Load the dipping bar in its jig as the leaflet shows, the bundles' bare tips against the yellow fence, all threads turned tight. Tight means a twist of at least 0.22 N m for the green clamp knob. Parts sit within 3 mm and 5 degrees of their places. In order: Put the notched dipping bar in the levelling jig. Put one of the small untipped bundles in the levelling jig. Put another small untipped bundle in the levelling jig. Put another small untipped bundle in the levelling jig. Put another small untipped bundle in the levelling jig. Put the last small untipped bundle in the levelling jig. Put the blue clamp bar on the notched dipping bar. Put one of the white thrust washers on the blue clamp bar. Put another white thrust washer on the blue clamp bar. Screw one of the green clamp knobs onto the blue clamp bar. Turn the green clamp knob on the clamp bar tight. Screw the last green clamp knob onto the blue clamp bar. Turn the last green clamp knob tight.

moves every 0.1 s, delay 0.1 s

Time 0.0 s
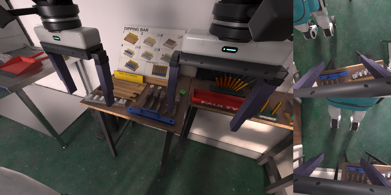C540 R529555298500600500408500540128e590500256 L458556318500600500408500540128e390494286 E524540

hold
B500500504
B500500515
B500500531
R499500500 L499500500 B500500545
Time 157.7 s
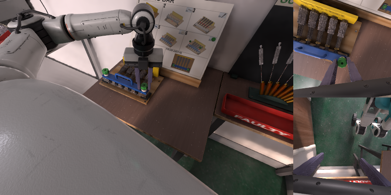C552 R607562230500600500421500561128e614524161 L495600343500600499599500486032e421540337 E538552

L500500499500554498500
L500500499500555498500
L500500500499555499500
L500500500499555500500
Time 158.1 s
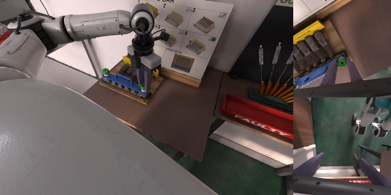C552 R607562230500600500421500561128e614524161 L496600342500600500557500418032e421541336 E538552

L499500500499555499500e500496500
L499500500500555499500
L499500500500554500500
L499500500500554500500
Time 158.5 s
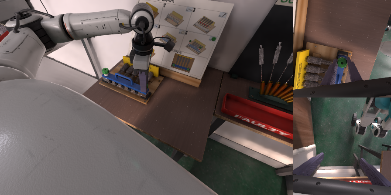C552 R607562230500600500421500561128e614524161 L496600342501600499478499403032e421540337 E538552

L499500501500555500500
L499500501500555500500
L500500501500555500500
L500500501500555500500
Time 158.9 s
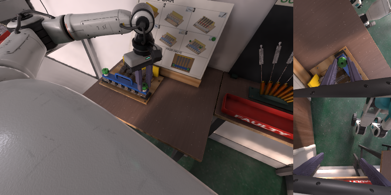C552 R607562230500600500421500561128e614524161 L495600342500600499413499451032e421540337 E538552

L500500501500554499500e500496500
L500500501500554499500
L500500501500555499500
L500500500500555499500
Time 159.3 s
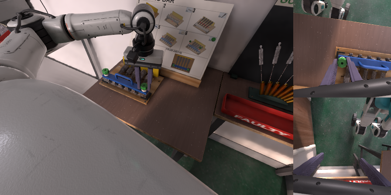C552 R607562230500600500421500561128e614524161 L495600342499600499405500530032e421540337 E538552

L500500500500555499500
L500500500500555499500
L500500500500551499510
L500500500500532499500
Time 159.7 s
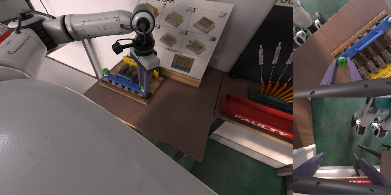C552 R607562230500600500421500561128e614524161 L495600342500600500458500591032e421541337 E538552

L500500500500510500500
L500500500500494500500
L500500500499485500500
L500500500499482500500e499497500
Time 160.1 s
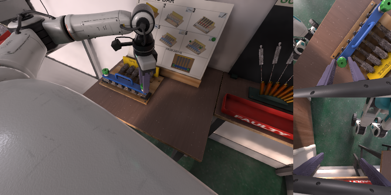C552 R607562230500600500421500561128e614524161 L495601342500600500468500595042e421541337 E538552

L500500500500482500500
L500500500500482500500
L500500499500479500500
L500500500500466501500
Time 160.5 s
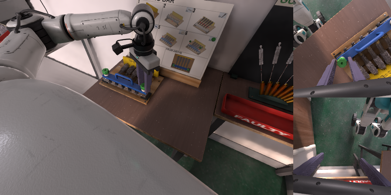C552 R607562230500600500421500561128e614524161 L495601342500600499443501582042e421540337 E538552

L500500500500453501500
L500500500500447500500
L500500500500446500500
L500500500500445500500e500497500
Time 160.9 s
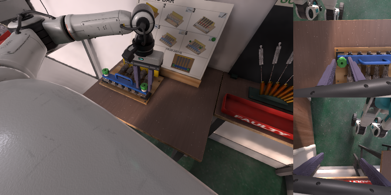C552 R607562230500600500421500561128e614524161 L495601342500600499403500525042e421541337 E538552

L501500500500445500500
L500500500500445500500
L500500500499448500500
L500500500499461500500
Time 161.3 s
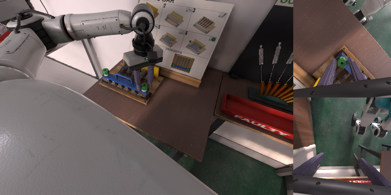C552 R607562230500600500421500561128e614524161 L495600342500600499416500446042e421540337 E538552

L500500500500474501500
L500500500500480501500
L500500500500482500500
L500500500500482500500
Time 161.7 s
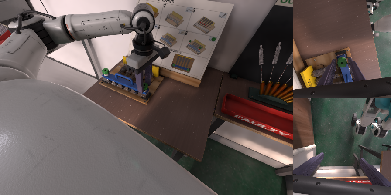C552 R607562230500600500421500561128e614524161 L495600342500600499444499417042e421541337 E538552

L500500500500480500500
L500500500500467500500
L500500500500453500500e500497500
L500500500500447500500
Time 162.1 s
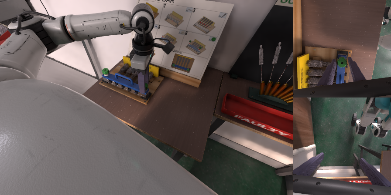C552 R607562230500600500421500561128e614524161 L495600342500600499484499401042e421541336 E538552

L500500500500445500500
L500500500500445501500
L500500500500445501500
L500500500500445501500
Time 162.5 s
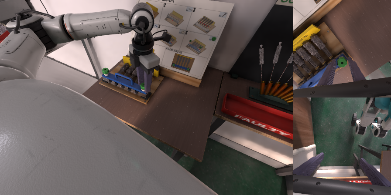C552 R607562230500600500421500561128e614524161 L496600342500600499562499422042e421540336 E538552

L500500500500445500500
L500500500500446500500e500497500
L500500500500446501500
L500500500500445501500
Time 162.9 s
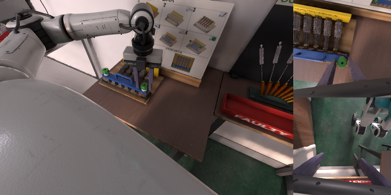C552 R607562230500600500421500561128e614524161 L495600342501600500600499492042e421540336 E538552

L500500500500445500500
L500500500500445500500
L500500500500445501500
L500500500500445501500
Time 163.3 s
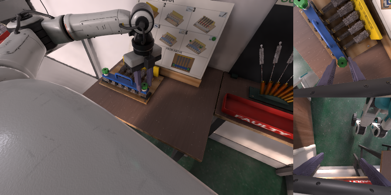C552 R607562230500600500421500561128e615524161 L495600342500600500572500569042e421541336 E538552

L500500500500449500460
L500500500500469500460
L500500500500489500460
hold
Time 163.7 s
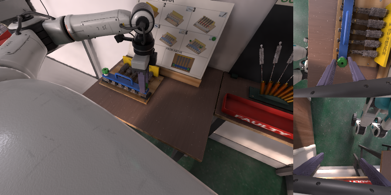C552 R607562230500600500421500561128e615524161 L496600343500600500522500598034e421541337 E538552

L500500500500500500490
L500500500500501500490
L500500500500501500490
hold
hold
